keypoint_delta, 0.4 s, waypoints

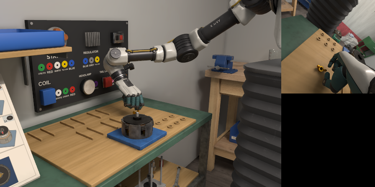R -30 369 1034, 0 100 0, 77 0 -64, 7, tips 18 31 106, 18 63 108, 6 44 74, -10 40 66, -22 39 60. Base. Camera 405, 0 27 96, 100 -1 0

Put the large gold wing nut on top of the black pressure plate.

R502520499497501502504501497t500500499i500500500m499500500r500499500l500500499 B500500500
